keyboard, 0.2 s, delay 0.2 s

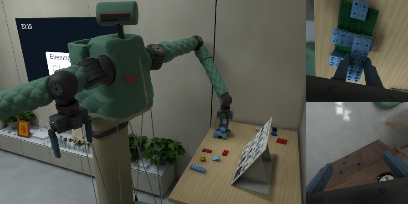R -275 432 760, 0 100 0, 65 0 76, 110. L 496 887 1776, 0 100 0, 89 0 -45, 30. Base. Camera 970, -1 35 94, 100 4 0

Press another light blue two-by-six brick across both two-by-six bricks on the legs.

R> a1 L> a1 f3 x30
